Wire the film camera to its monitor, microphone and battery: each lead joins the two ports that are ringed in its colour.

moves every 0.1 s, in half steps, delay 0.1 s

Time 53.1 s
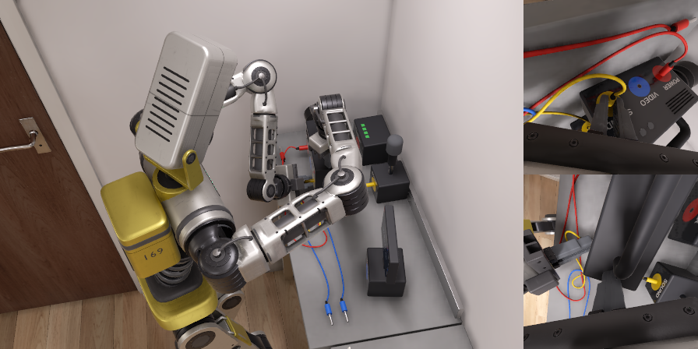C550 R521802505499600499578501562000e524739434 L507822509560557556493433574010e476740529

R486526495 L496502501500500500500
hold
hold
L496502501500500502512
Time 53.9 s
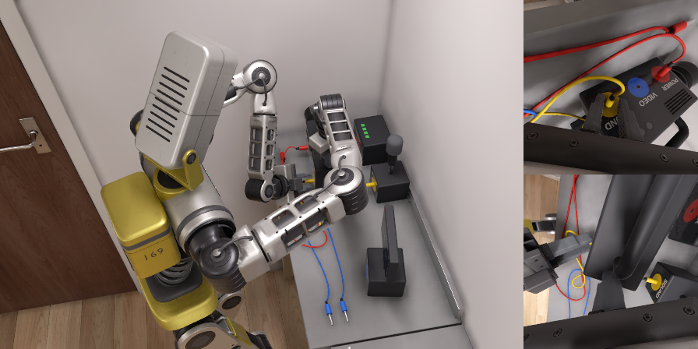C550 R520802505500600499578501563000e524739434 L506822509560557556494433574022e476740529

R500462502 L489472474
R500478500 L491478480
R502494500 L494486485
L498492492
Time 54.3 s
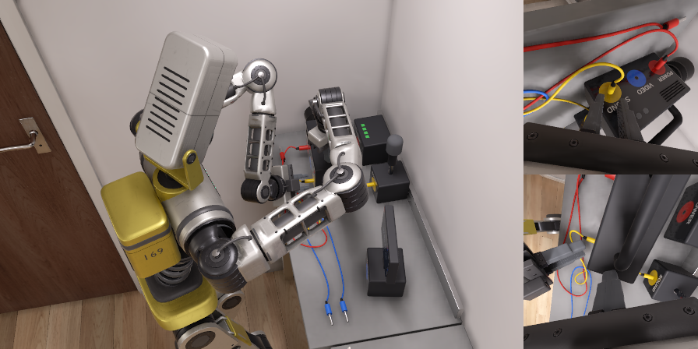C550 R520796505500600500578500562000e523736434 L504817504560557556494433574022e477737526

L500498498
hold
hold
hold
R500494498502500500510 L497496497
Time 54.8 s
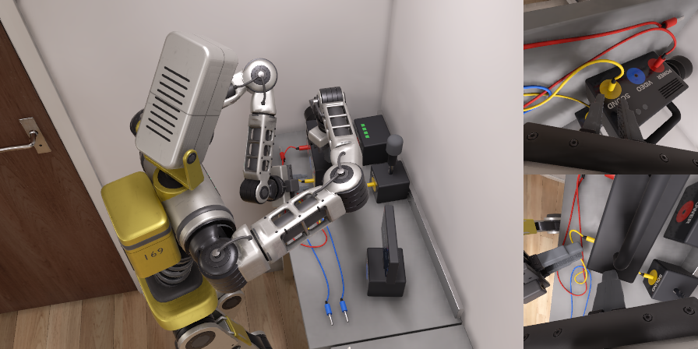C550 R520796505500600499578501563000e523736434 L504816503560557556494433574022e477737526

R501486496502500500536 L491488496
R504478484500502500500 L480478495
R505474472502506501533 L469474493e496494507
R508484459509518502500 L463478493e499496502
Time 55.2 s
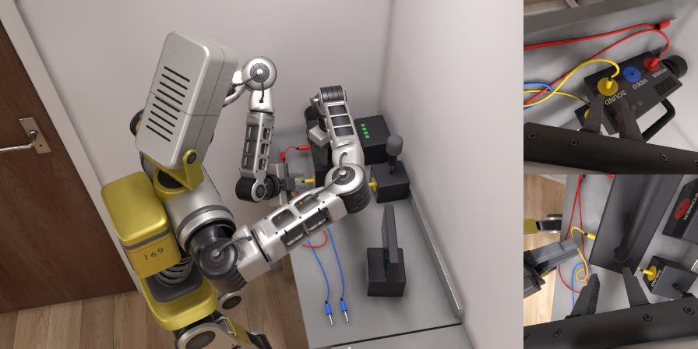C550 R521793503500600500579500562051e524735432 L500812502560557556494433574022e477735526

R508500457513530503537 L461484493e503486487
R505524486518540506500 L470492495e505484478
R499544521520548507510 L481502499e505492480
R496550534519550510500 L492504500e505494486
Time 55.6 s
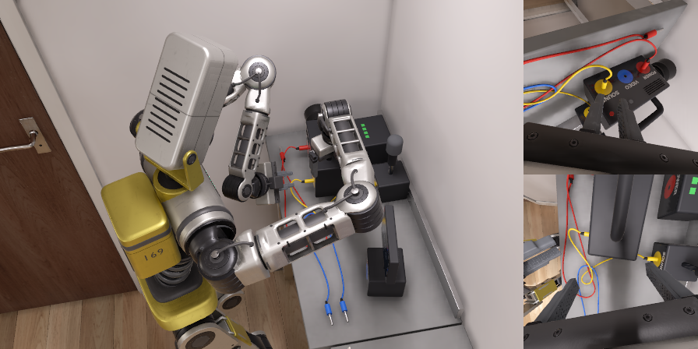C550 R522796499498599514594496535109e529736420 L493810501560557556494433574022e477733523

R495542530519544510500 Le502496493
R499530519515532509500
R499518511510520506500
R499508504
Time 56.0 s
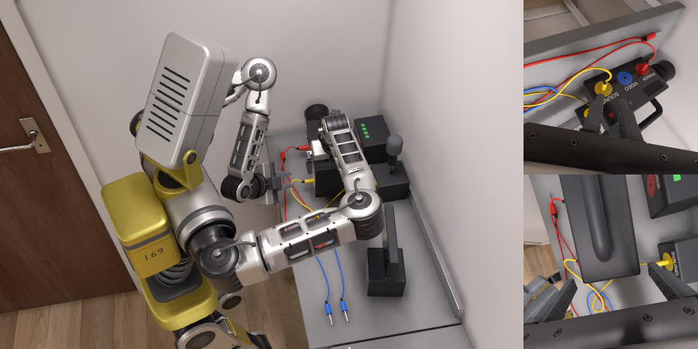C550 R522803504498597525599500511109e530740419 L492810501560557556494433574022e477732522

hold
hold
R501514504
R502528508
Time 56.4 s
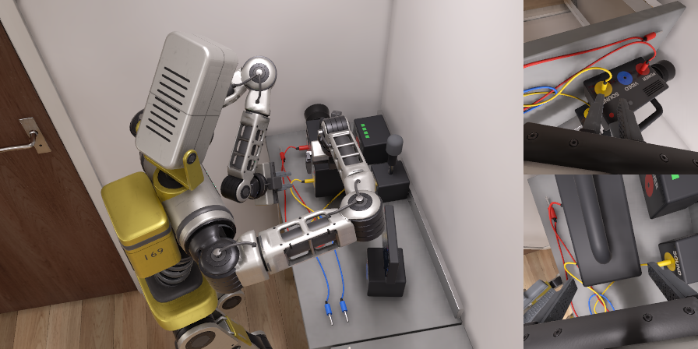C550 R521804504498596526600500509109e531741418 L493810501560557556494433574022e477732522

R499538511
R499542511
R499538511
R498528509
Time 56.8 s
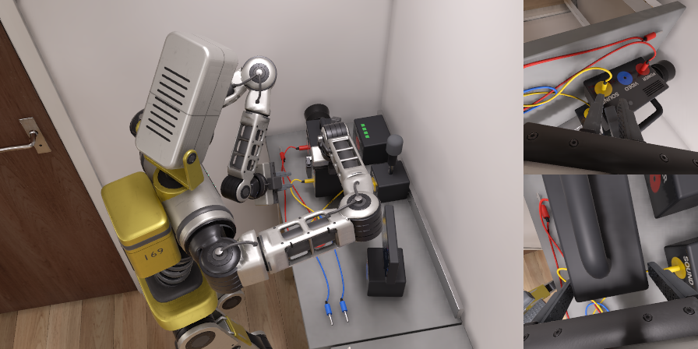C550 R521813507498597526600500509109e530746422 L493810501560557556494433574022e477732522

R499514504
hold
hold
R500500500498500500465
hold
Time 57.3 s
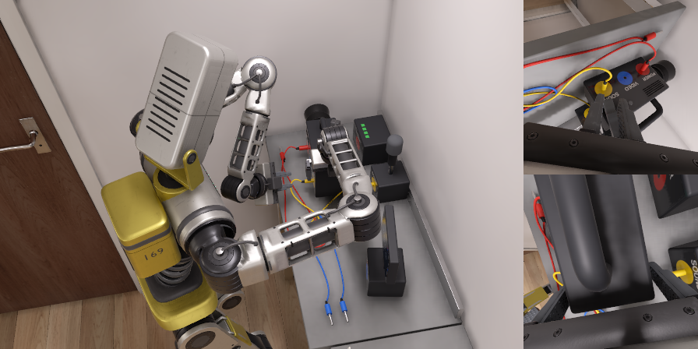C550 R521815507498597526600500509109e530747423 L493810501560557556494433574022e477732522

R500500500500500500500
hold
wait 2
R513502476498498499500
R526504454498494499500
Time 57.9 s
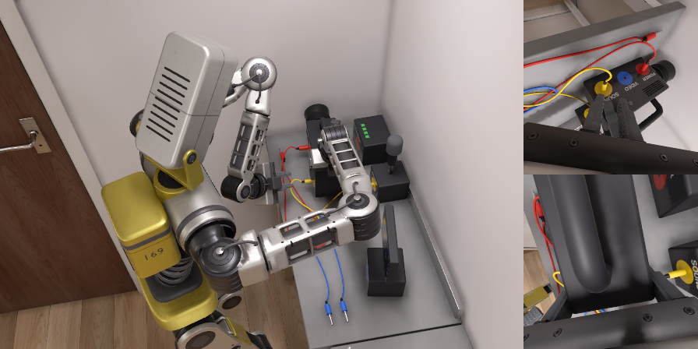C550 R521815507498597525600500509090e530747423 L492810501560557556494433574022e477732522

R533504434496490499500e517488444
R539504424496492499500e516492442
R542502423496494499500e515498438
R539500424496492499500e513498437
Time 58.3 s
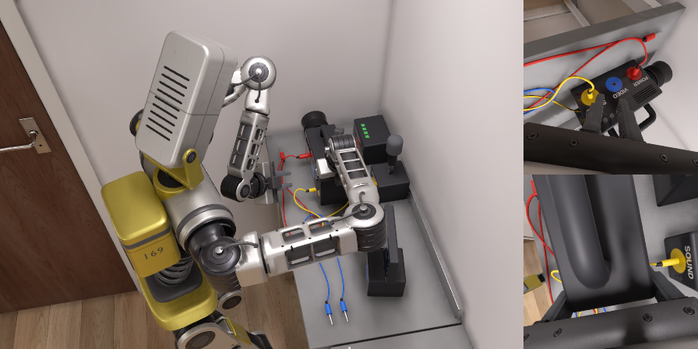C550 R526815496495597525598500520090e533746412 L492810501560557556494433574022e477732522

R536498429496494499500e510494440
R534498432496494499500
R534498432498492499500
R534496432498494499500
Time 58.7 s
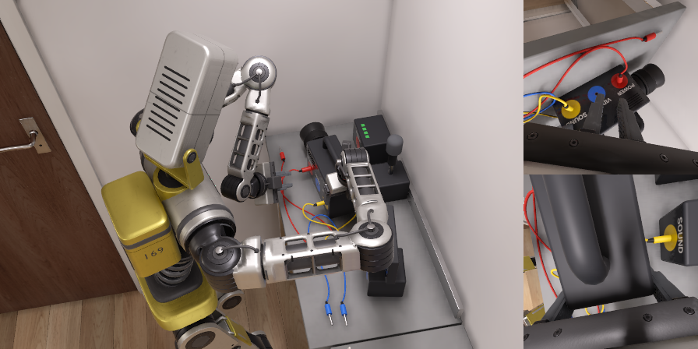C550 R530816485493597524596500529090e534747401 L492810501560557556494434574022e477732522

R529496437498494499500
R526494446498494499500
R518494465
hold
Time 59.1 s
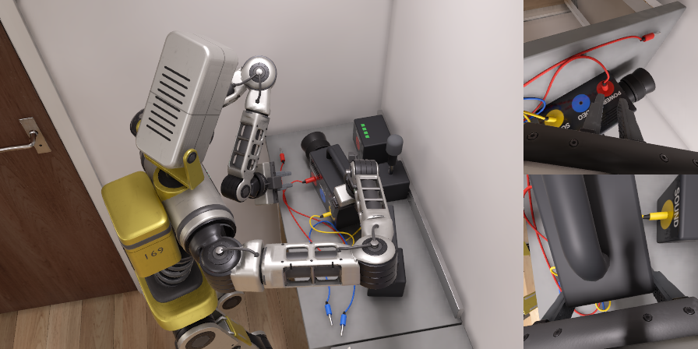C550 R534816477492597523594500533090e534747394 L493810501560557556494433574022e477732522

R504492493500498500500
R497490503502498501500 L500500498
R495490503
hold
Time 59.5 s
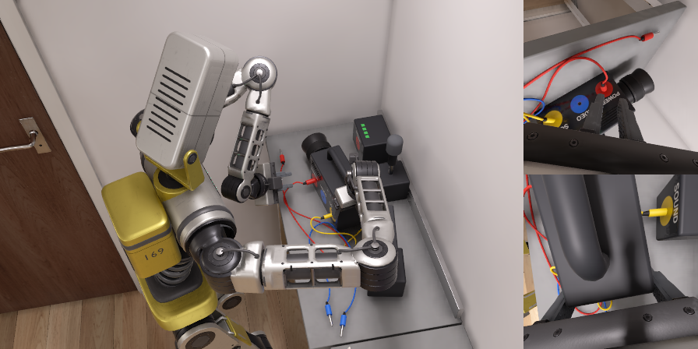C550 R534816476492597523594500533090e534747394 L493810501560557556494433574022e478732522

R495490505
L498500500
R495490503
R494492493
R492494484500498502500
R493494479499496502500
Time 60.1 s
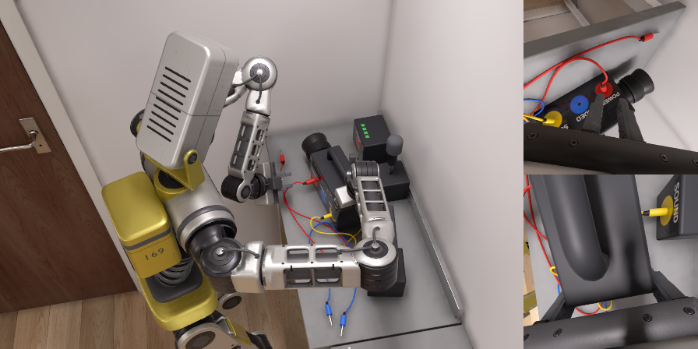C550 R534816476492597523595500532090e534747393 L493810501560557556494433574022e477732522

R494496477
R495496481499494502500
hold
R497494497502494501500
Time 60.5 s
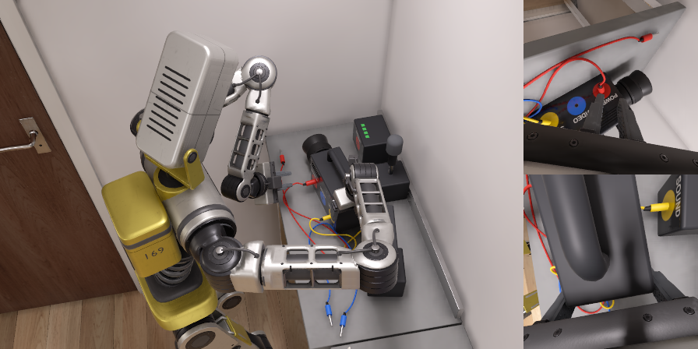C550 R533816475493597523595500531090e534746391 L492810501560557556494433574022e477732522

R499490504504494501519
R500490506
hold
L500500500
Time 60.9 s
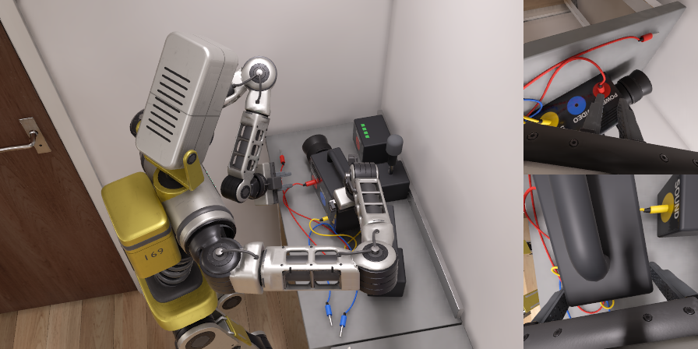C550 R533815475492597524595500532109e534746392 L492810501560557556494433574022e477732522

R500500500
R501488498
R502474493
R503460489
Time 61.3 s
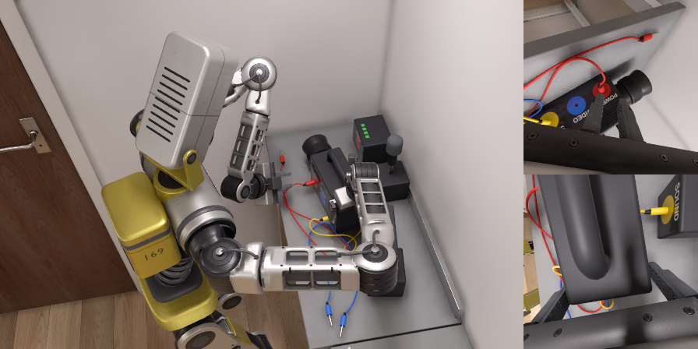C550 R533813475492597524594500534109e534745390 L492810501560557556494433574022e477732522

R503452489
R504458491
R502470493
R501486496
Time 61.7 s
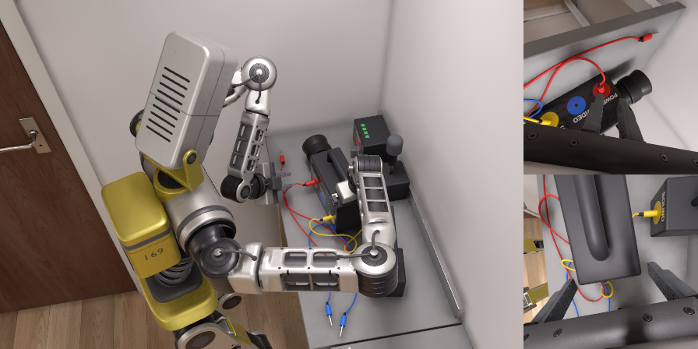C550 R534804472492597524594500534109e533742387 L492810501560557556494433574022e477732522

hold
hold
R499492494496500501500 L506492499497500505495
R498484484490502501485e498480500 L512482499492502510490
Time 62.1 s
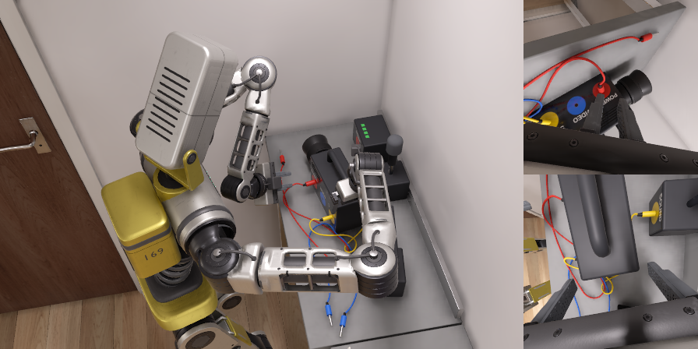C550 R534803472491597524594500534109e533741387 L492810501560557556494433574022e477731523

R490484461483506496500e495470497 L523468500485502520500
R480492439474506494472 L534456497479504530497
R476504420470508495500 L546442495474506535500
R473516408467508494482 L556434492472506536493
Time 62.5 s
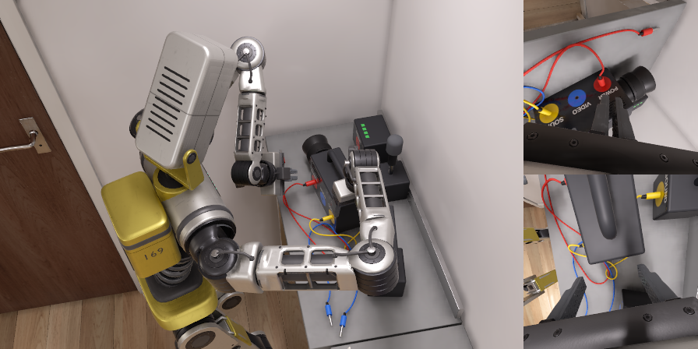C550 R531800462494599509595503530076e532736384 L499802500549574547507443582007e465720536

R470526405466508494500 L560434491470508536500
R469528409465508492482 L560434493468510537500
R469532411467508492500 L562436493468510537500
R469534411467510492489 L562440491470510535500
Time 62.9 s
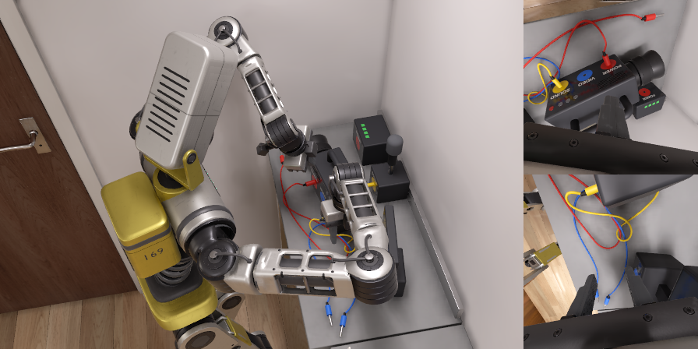C550 R524805444498599487597505523040e531735381 L510788498530591528523465591000e459717542

R470538413467510492500e500506500 L560450491471508532500
R473540416467508490500e502504508 L554462493472508530500
R475540426469506491500e504512516 L536484497481506521500
R478536439473506492500e506518517 L520502499488504511500
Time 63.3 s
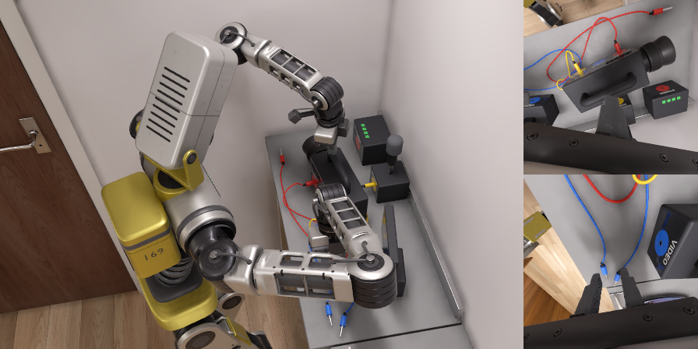C550 R517814422504591460599503515029e531737380 L524777496504600503535496594000e465722538

R485526458480504493500 L510506499
R492518475486502495500
R497508488 L500502500500500500500
hold
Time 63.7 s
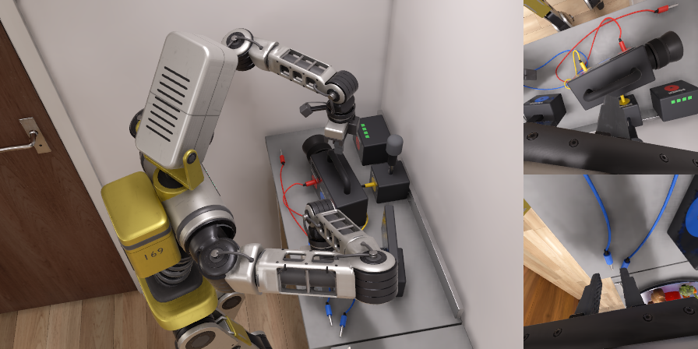C550 R514820414506585447599500512029e532740383 L526777496500600500536500593000e466724537

hold
hold
R501516496500502500500
R501532489
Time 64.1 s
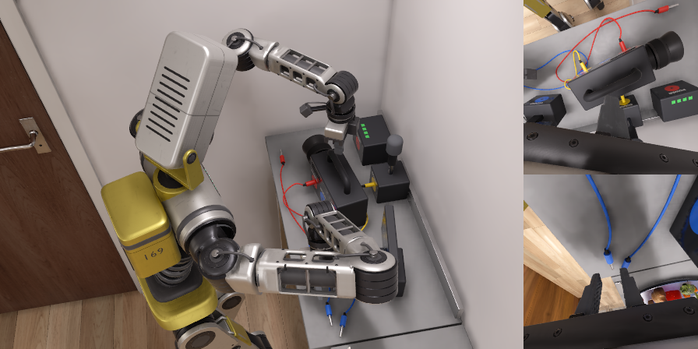C550 R514821414506585447599500511029e532740383 L526778496500600500536500593000e466724537

R501540487
R499542490
R500538494
R501530496e501524498
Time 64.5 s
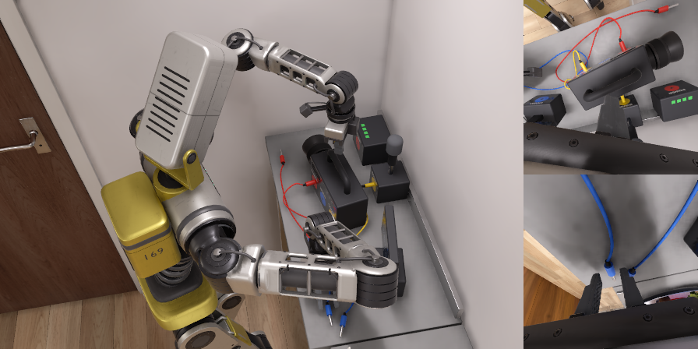C550 R514830411506585447599500511029e533746383 L526778496500600500536500593000e466724537

R500516500e501516496
R500506500e500510498 L500500500
Re500504498
R500500500502502500471
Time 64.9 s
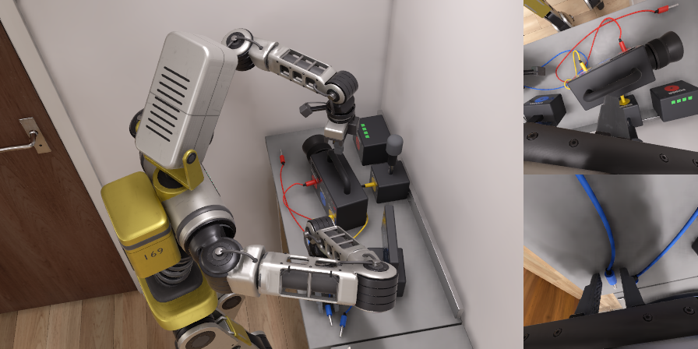C550 R514832411506585447599500511029e533748382 L526777496500600500536500593000e466724537

hold
hold
hold
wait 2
R500494502 L500508500
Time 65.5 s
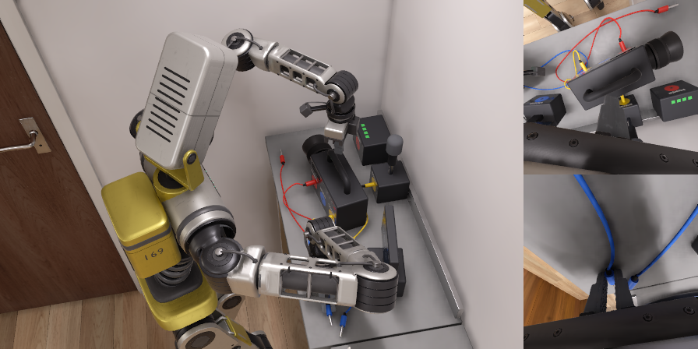C550 R514832411505585448599500510013e532748382 L526777496500600500536500593000e466724537

R499484504 L500518502
R495470512500496502500 L500532502
R489460523503490503500 L500540502502498500500
R484458541510480506500 L499534502
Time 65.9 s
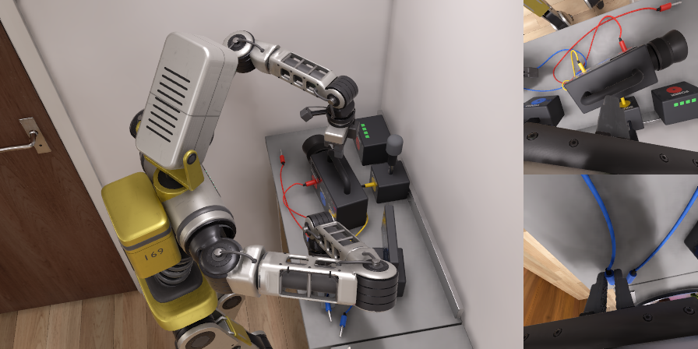C550 R513826414506586449599501514013e532745383 L526784496500600500536500593000e467727538

R481462554515468509500 L500522500500500500500
R479468563519456510500 L500510500
R478476567523448511500e500476531 L500504500
R479480571522444507500e501480535
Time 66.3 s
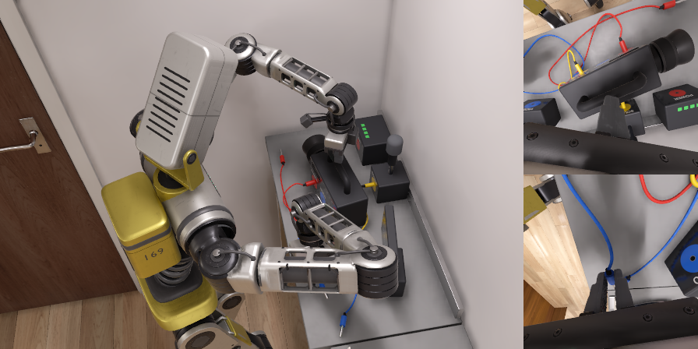C550 R509819426513592462592503540013e533742387 L526787496500600500536500593000e467728538

R479484573522444505500e499488537
R479486573519444501500
R482486575518442498500
R482490577517442494500
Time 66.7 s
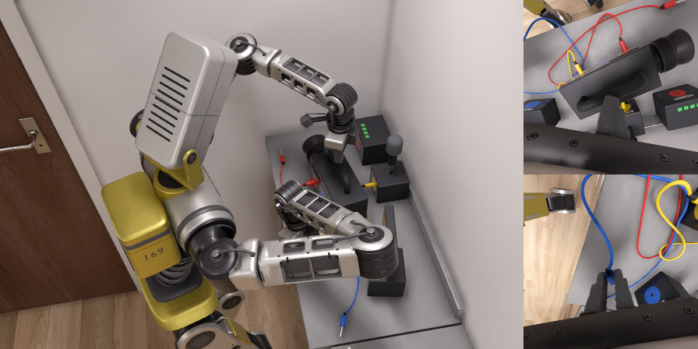C550 R504815444524596488562495579013e533738398 L526787496500600500536500593000e467728538

R482492577516442492500
R484494576515442488500 L500506500
R489494577513442484500 L500512500
R491496579512444481500 L500514500500500502500
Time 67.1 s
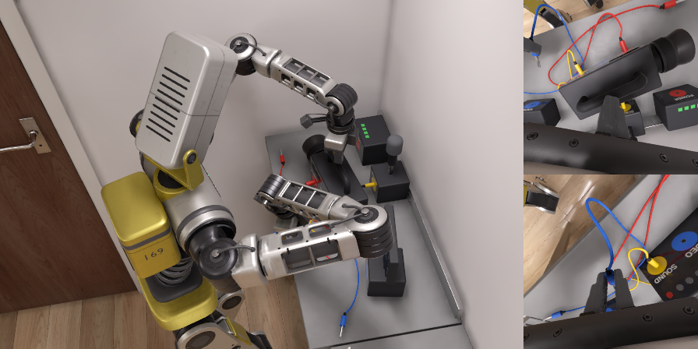C550 R502814459533594508526483595013e532737406 L526788496500600500536500593000e468728538

R495496578511446477500e483488556 L498510500
R501498570508450475500 L498510500500500502500
R505500561507456478500 L496512501499500502500
R507500544506468484500 L496512499499500504500
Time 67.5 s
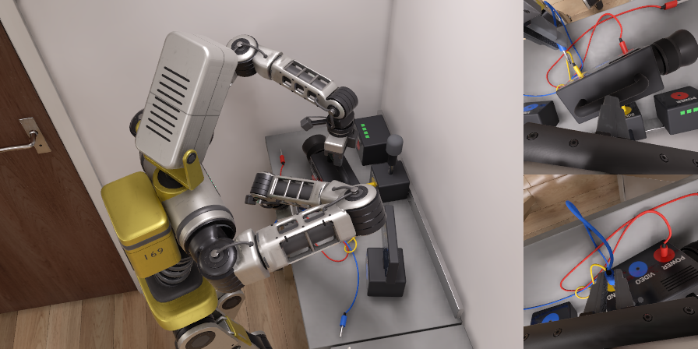C550 R502813477542585531479476595012e529734419 L526790496499600500536500593000e468730538

R506502525503480489500 L494516500
L494516500501502504500
R502500501
hold
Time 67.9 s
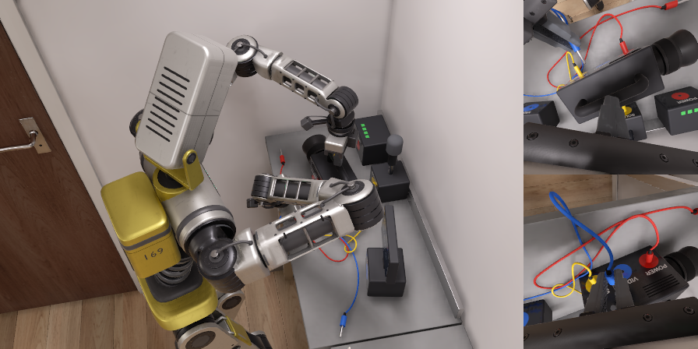C550 R502813480543583536469476592012e529734421 L526790496499600500536501593000e468730538

hold
R496512509
R492524518
R492532525502500500500
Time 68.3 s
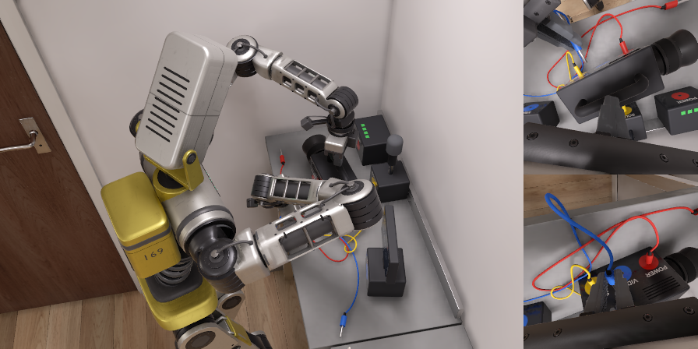C550 R502816482543583536469476592012e528737423 L526790496499600500536501593000e468730539

R492534527
R498530523
R507522519
R516512515
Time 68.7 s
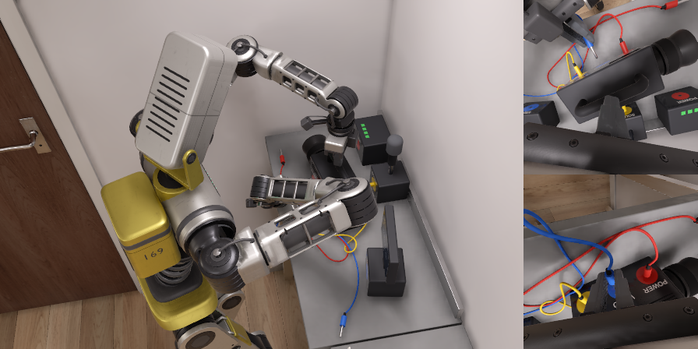C550 R501822487543582537469475592012e527741428 L526790496499600500536501593000e468730539

R521504511
R523500509
R523498509500502498500
R523498509
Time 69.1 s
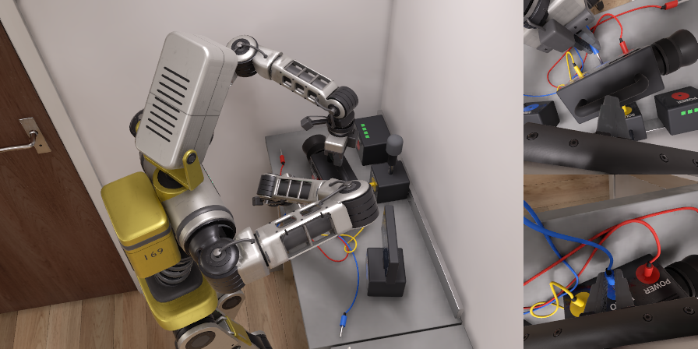C550 R506823489544582536470476592013e528742427 L526790496499600500536501593000e468730539

R525498508
R527498508
R532496511501502498500
R533494510502504493500 L491518498
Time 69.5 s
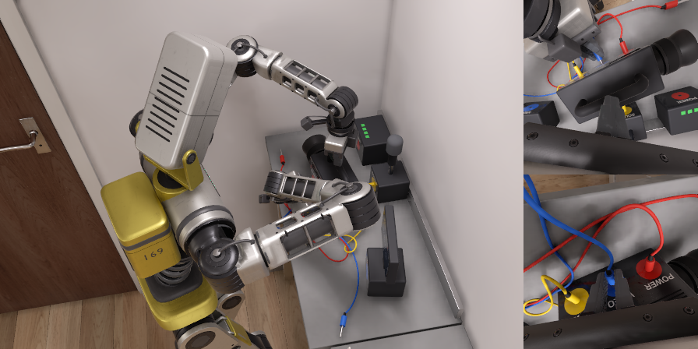C550 R510823491543583536470476592012e528741425 L526790496499600500536500593000e468730539

R543492514504506491500 L487518497500502506500
R547490515503506489500 L484520496500502508500
R547488513505506488500
R545486513 L486520495500502508500
